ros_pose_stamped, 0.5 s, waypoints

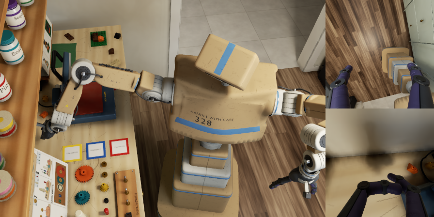R 151 -800 52, -15 -62 -77, -98 -3 22, 0, tips 0 29 105, 0 26 146. L 351 279 227, 0 0 -100, 0 -100 0, 126, tips 0 75 146, 0 -74 147. Base. Camera 893 -146 1356, -59 -7 -80, -13 99 1
right_pose: {position: {x: 0.1513, y: -0.8000, z: 0.0518}, orientation: {x: 0.700, y: -0.628, z: 0.161, w: 0.299}}
right_gripper: {position: 0.0000}
right_thumb: {thumb_x: 0.0000, thumb_y: 0.0288, thumb_z: 0.1050}
right_index: {index_x: 0.0000, index_y: 0.0260, index_z: 0.1461}
left_pose: {position: {x: 0.3514, y: 0.2791, z: 0.2271}, orientation: {x: -1.000, y: 0.000, z: 0.001, w: 0.000}}
left_gripper: {position: 0.1261}
left_thumb: {thumb_x: 0.0000, thumb_y: 0.0746, thumb_z: 0.1460}
left_index: {index_x: 0.0000, index_y: -0.0740, index_z: 0.1466}
base: {forward: 0.0000, left: 0.0000, turn_left: 0.000}

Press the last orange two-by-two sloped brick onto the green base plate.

right_pose: {position: {x: 0.0841, y: -0.8372, z: 0.0518}, orientation: {x: 0.553, y: -0.760, z: 0.093, w: 0.329}}
right_thumb: {thumb_x: 0.0000, thumb_y: 0.0288, thumb_z: 0.1043}
left_pose: {position: {x: 0.3511, y: 0.2791, z: 0.2272}, orientation: {x: -1.000, y: 0.000, z: 0.000, w: 0.001}}
